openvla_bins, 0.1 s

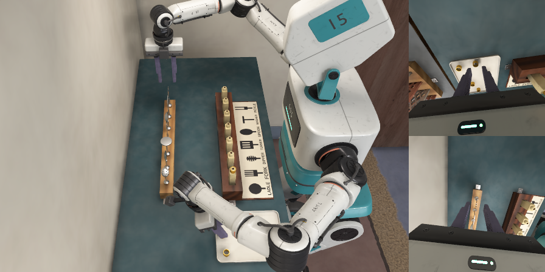R -140 -218 1424, 0 66 75, 100 -2 2, 42. L 55 283 1155, 37 60 71, -4 -75 66, 32. Base. Camera 1106, 0 -66 -75

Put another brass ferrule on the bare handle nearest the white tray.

128 128 128 128 128 128 84 128 129 128 128 128 128 64 128 128 128
